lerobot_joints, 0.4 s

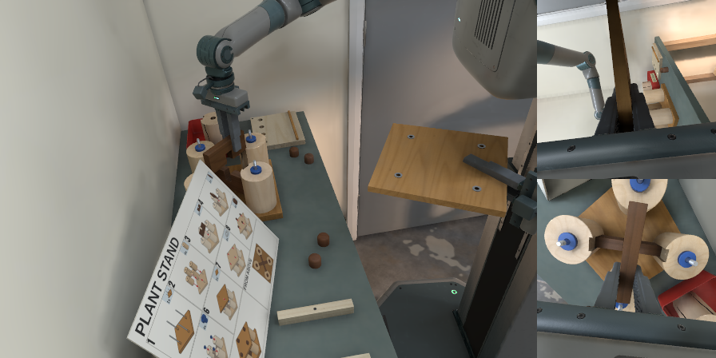R joints 61 40 -77 94 68 -83 0, 615 -234 166, 2 3 -100, 80 -60 0, 21. L joints 8 41 -125 122 -108 -61 7, 79 -5 214, 55 -84 0, 0 0 -100, 15. Torso joints 911. Base. Camera 434 669 768, 8 -77 -63, -99 -1 -12
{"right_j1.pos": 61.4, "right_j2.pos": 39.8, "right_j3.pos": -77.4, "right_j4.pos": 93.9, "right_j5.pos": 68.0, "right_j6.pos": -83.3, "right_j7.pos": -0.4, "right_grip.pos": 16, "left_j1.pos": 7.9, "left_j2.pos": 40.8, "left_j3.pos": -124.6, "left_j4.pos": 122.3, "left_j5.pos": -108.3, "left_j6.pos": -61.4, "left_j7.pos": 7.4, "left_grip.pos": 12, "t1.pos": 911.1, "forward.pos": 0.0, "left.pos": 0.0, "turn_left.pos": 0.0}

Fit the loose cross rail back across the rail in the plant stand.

{"right_j1.pos": 61.6, "right_j2.pos": 38.3, "right_j3.pos": -78.2, "right_j4.pos": 92.3, "right_j5.pos": 67.6, "right_j6.pos": -84.5, "right_j7.pos": -0.3, "right_grip.pos": 0, "left_j1.pos": 8.0, "left_j2.pos": 40.7, "left_j3.pos": -124.7, "left_j4.pos": 121.9, "left_j5.pos": -109.2, "left_j6.pos": -61.7, "left_j7.pos": 7.7, "left_grip.pos": 0, "t1.pos": 911.4, "forward.pos": 0.0, "left.pos": -0.1, "turn_left.pos": 0.0}
